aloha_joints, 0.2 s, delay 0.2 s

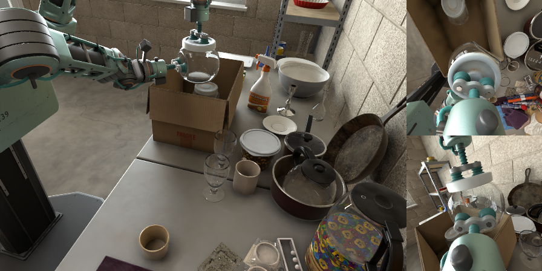R joints 119 -12 65 99 8 58 138, 518 273 1075, 72 69 0, 69 -72 1, 0. L joints 156 -1 -17 83 -25 -72 -113, 561 308 1149, 0 0 -100, 84 -54 0, 0. Torso joints 593. Camera 776 -494 1411, -17 78 -61, 96 26 6
[2.719, -0.015, -0.292, 1.457, -0.444, -1.252, -1.974, 0.00, 2.076, -0.209, 1.130, 1.720, 0.147, 1.014, 2.408, 0.00, 0.593]

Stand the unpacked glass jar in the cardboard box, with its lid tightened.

[2.715, -0.017, -0.298, 1.448, -0.457, -1.268, -2.001, 0.00, 2.091, -0.202, 1.100, 1.721, 0.089, 0.982, 2.401, 1.00, 0.593]
